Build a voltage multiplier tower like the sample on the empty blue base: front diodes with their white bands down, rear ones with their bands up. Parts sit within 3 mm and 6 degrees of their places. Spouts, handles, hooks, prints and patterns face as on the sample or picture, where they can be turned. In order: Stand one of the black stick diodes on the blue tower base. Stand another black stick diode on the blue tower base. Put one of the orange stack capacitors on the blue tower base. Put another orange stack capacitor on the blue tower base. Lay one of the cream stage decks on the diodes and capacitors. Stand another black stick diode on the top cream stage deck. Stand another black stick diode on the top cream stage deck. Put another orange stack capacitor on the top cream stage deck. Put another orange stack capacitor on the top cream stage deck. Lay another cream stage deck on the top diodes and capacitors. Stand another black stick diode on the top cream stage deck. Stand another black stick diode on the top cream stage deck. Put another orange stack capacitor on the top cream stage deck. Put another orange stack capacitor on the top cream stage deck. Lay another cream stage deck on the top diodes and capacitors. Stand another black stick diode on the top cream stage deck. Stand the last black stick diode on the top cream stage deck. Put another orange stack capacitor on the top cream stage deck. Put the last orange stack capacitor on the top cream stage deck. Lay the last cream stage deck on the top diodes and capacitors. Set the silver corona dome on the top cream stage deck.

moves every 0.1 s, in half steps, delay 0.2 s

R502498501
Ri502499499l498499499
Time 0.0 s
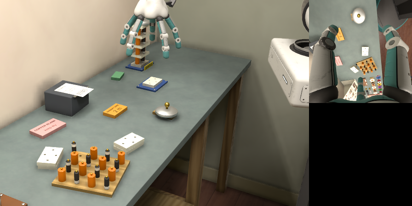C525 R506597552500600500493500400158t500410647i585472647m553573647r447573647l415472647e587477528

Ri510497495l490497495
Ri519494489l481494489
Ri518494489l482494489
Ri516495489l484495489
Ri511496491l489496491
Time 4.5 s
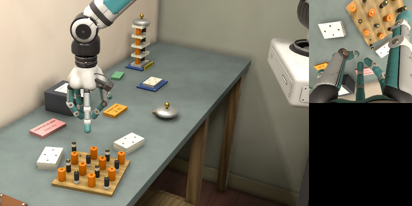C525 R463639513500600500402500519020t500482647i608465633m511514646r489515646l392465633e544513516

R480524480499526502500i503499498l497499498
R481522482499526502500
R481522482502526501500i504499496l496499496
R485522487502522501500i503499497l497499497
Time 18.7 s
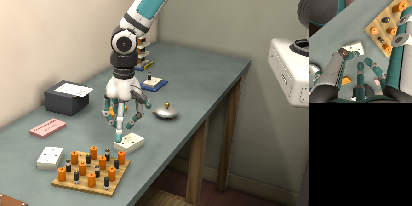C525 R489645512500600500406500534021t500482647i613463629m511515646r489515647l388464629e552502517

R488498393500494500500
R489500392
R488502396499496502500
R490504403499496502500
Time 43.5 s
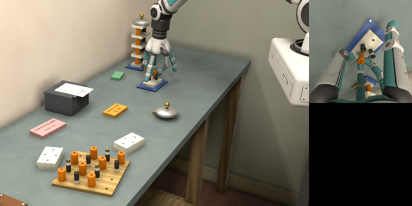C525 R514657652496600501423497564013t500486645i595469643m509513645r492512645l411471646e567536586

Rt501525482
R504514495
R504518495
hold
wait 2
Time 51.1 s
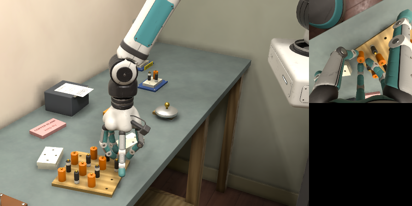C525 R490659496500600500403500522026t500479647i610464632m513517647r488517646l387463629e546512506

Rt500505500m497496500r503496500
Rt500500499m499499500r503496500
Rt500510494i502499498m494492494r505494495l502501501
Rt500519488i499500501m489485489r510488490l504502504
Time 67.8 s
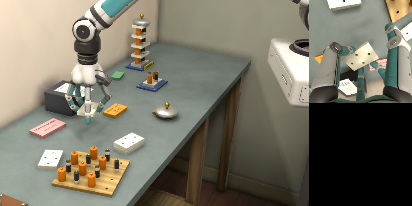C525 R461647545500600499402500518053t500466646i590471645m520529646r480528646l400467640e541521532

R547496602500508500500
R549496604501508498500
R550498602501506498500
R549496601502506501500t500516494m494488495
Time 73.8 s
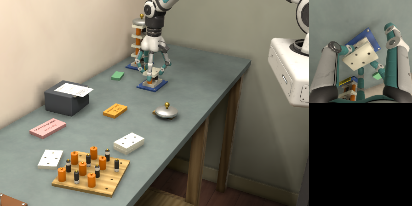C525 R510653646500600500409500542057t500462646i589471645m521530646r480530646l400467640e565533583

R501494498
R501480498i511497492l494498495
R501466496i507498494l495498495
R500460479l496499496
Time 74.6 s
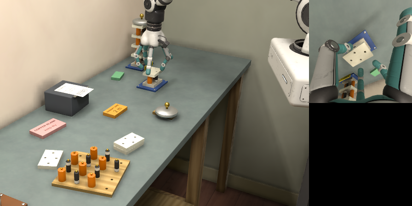C525 R509646642500600500409500542070t500457646i612464630m525535646r475535646l391464633e565526580

R480494390500496500500t500511500m493491500r507491500
R482498388t500511500m493491500r507491500
R482500388500496500500t500510500m493491500r507491500
R480500390t500510500m494491500r506491500
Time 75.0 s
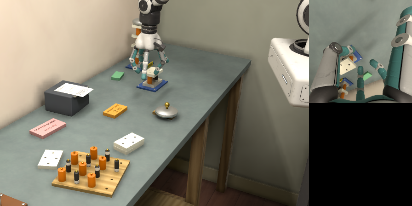C525 R504644620500600500408500540050t500467646i613463629m519527646r481527646l391465633e562515569

R480500390497496500500t500503499m498497499r502497499
R480500390497496500500t500512494i497501502m493490494r507490494l499500499
R480500390500496500500t500501501i500501500m499498500r501498500l496499496
R480500390500496500500t500500503i501500499r500499502
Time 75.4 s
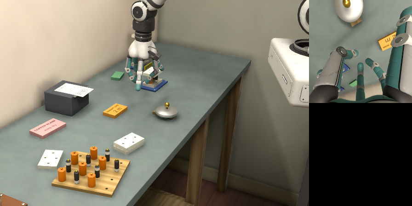C525 R500645596500600500407500537027t500479646i613463629m512517646r487518646l391465633e559508558

R480500390t500497501m501501501r499502501
R480500390499496502500t500511494i496501503m494492495r506492495l498499498
R480500390t500500501i500499500m500500501r500500501l498499498
R482502391498496499500i501499499
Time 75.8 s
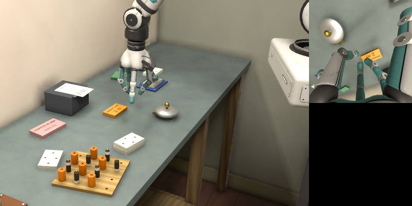C525 R495645572500600501406500535021t500481646i613464629m511515646r489515646l391465633e555505546

R482500391498496499500t500495503r497504503l496499496
R482500391
R480500390499496502500i501500499
R479502391
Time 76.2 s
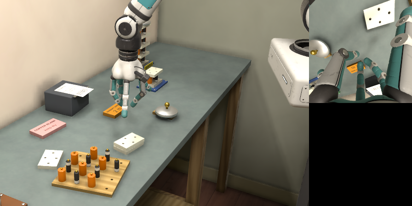C525 R490645548501600501405500532020t500482647i612463630m510514646r489514647l392465633e552504534

R481502392499496502500
R481502392
R481502392498496499500
R481504401
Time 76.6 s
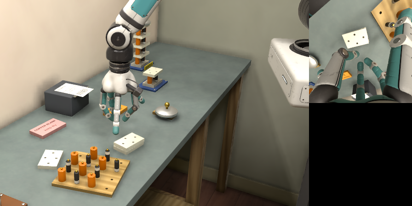C525 R485646524500600501405500530021t500482646i611464631m511515647r489515647l392465633e550505521

R485506415499498502500
R491510443499498502500
R496512471
R501508490
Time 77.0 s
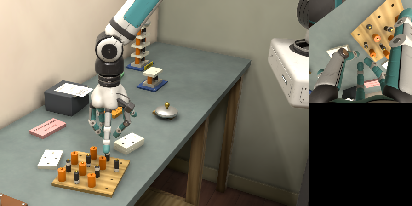C525 R480647502500600501404500528021t500482646i611464631m511515647r489515647l392465633e548508510

hold
hold
hold
hold
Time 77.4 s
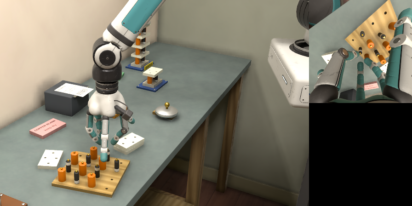C525 R480649498500600500404500528021t500482646i611464631m511515647r489515647l392465633e547510508

hold
R500498506
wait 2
R503498503
hold
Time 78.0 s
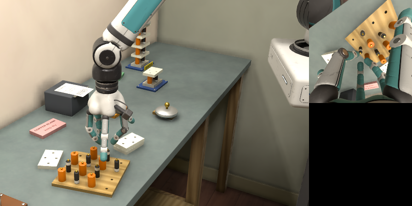C525 R480649498500600500404500528021t500482646i611464631m511515647r489515647l392465633e547510508

R502500501
R502508501
R504520501
R504532501
R502536501
R502532501
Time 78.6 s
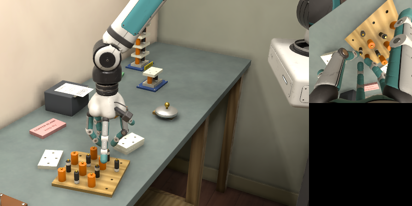C525 R480652498500600500404500528021t500482646i611464631m511515647r489515647l392465633e546512508

R502522501
R503510503
hold
R502498501
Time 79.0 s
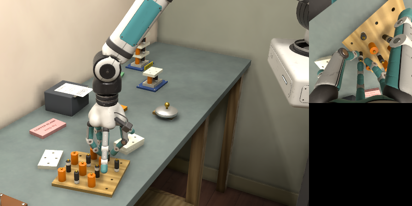C525 R480659498500600500404500528021t500482646i611464631m511515647r489515647l392465633e543517507

Rt500501500m499499500r501499500
Rt500504500m497496500r503496500
hold
Rt500504501m497496500r503495500
Rt500504501m497495500r503495500
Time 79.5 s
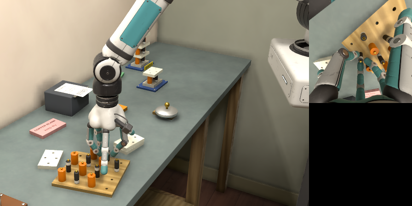C525 R480659498500600500404500528018t500483646i611464631m510514647r490514647l392465633e543517507

Rt500505500m497495500r504495500
Rt500500499m500499499r503497499
Rt500512493i501500499m493491493r506492494l497499497
Rt500522485i498501502m488484487r512485487l499500499
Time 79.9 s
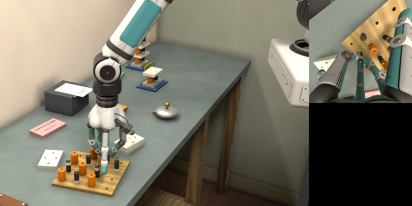C525 R480659498500600500404500528009t500487648i611464631m508510648r492510648l392465633e543517507

Rt500527481i495502504m485481484r514482484l503501502
R502496501t500521486i493502506m488484487r511486488l505501504
R502484501i494502505l504501503
R503468505i494502505l502500502
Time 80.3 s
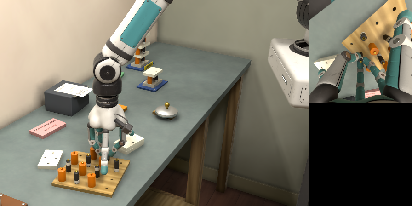C525 R480659498500600500404500528006t500488646i608465633m507509647r494508647l394466635e543517507

R507462526
R512464554
R516470581l502501501
R519476599l503501502
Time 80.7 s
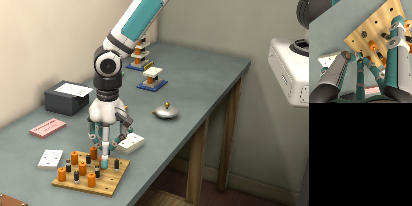C525 R480654500500600500404500528006t500488646i601467639m507510647r494508646l400467640e545513509

R521482609l504501502
R521486612m489483487l504501502
R520488610
R520490610l504502502
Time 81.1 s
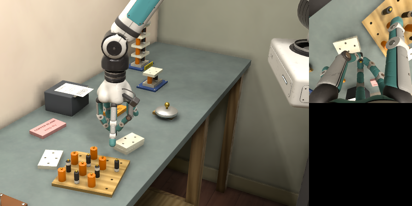C525 R484649520500600500404500527006t500488646i600467640m507510647r494508646l402468641e548507520

R522490610l504502502
R521488609
R520488610t500522485m488482486r512485487l504501502
R520490610t500520487m489483487r511486488
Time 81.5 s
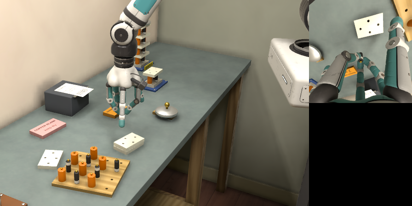C525 R488647544500600500404500527006t500488646i600467640m507509647r494508646l407470644e551505532

R521490609
R521490609
R521490609
R521490609
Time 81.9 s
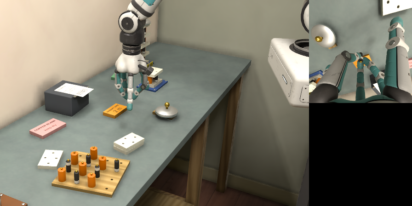C525 R492645568500600500404500528006t500488646i600467640m507509647r494508646l411471645e554505544

R519490608
R519490608
R521488609
R521490609
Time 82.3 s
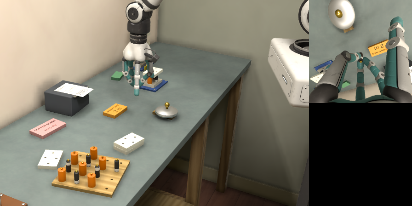C525 R497643592500600500404500527006t500488646i600467640m507509647r494508646l411471645e558508556

R519490608
R519490608
R519490608
R521492606
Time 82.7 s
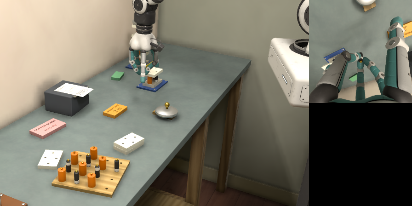C525 R501642616500600500404500528006t500488646i600467640m507509647r494508646l411471645e561513567

R520494598
R516496587
R512502560
R507506532
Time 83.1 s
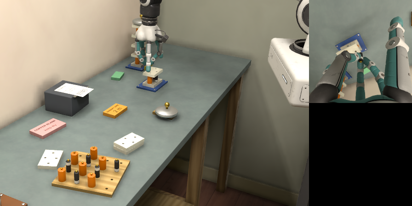C525 R505640639500600500404500528006t500488646i600467640m507509647r494508646l411471645e565522577

R504504511r511486489
hold
hold
hold
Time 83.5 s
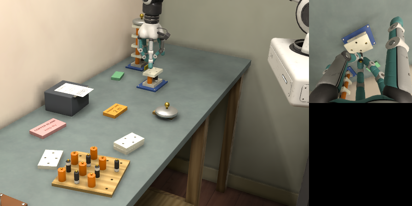C525 R507641648500600500404500527006t500488646i600467640m507509647r494508646l411471645e565528581

hold
hold
R501498496
R502498494
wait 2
R500496497
